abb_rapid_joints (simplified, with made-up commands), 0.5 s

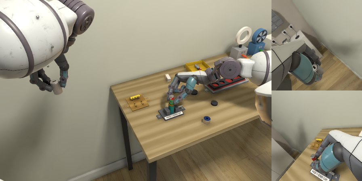R joints 106 70 -77 121 102 -29 43, 660 -118 79, -21 79 -58, 97 24 -2, 2, tips 21 42 153, 24 73 155, 9 56 79. L joints 164 44 -115 101 84 -108 119, 761 302 262, 0 1 -100, -29 -96 0, 20, tips 21 -37 153, 34 -76 155, 9 -78 154. Torso joints 269. Base. Camera 152 292 643, 71 -33 -62, -46 -88 -6
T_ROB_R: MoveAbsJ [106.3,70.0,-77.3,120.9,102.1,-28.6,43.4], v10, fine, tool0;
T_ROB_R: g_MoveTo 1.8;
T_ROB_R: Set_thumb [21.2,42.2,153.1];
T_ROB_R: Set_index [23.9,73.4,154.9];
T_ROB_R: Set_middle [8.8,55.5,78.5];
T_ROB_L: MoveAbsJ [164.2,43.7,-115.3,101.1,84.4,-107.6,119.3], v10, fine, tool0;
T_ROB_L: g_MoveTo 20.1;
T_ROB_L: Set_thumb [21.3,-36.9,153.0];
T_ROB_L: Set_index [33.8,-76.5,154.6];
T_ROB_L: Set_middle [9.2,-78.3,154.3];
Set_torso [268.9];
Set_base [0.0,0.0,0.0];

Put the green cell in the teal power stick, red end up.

T_ROB_R: MoveAbsJ [105.4,69.9,-77.5,120.7,101.8,-28.0,42.8], v20, fine, tool0;
T_ROB_R: g_MoveTo 0.0;
T_ROB_R: Set_thumb [23.5,59.2,148.1];
T_ROB_R: Set_index [26.8,56.7,149.0];
T_ROB_R: Set_middle [8.8,55.6,78.5];
T_ROB_L: g_MoveTo 4.9;
T_ROB_L: Set_thumb [23.4,-50.9,149.1];
T_ROB_L: Set_index [32.5,-68.3,151.6];
T_ROB_L: Set_middle [8.9,-71.6,151.2];
